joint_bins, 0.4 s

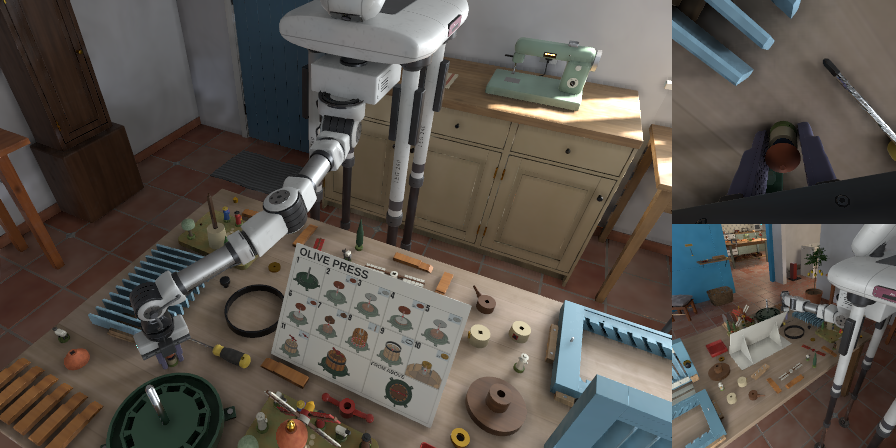R joints -10 84 104 41 83 77 89, 916 -125 14, -1 -1 -100, -87 50 0, 28. Torso joints 684. Base. Camera 1285 494 972, -69 -33 -64, -45 89 2

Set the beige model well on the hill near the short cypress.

124 133 127 136 127 131 124 52 128 128 128 128
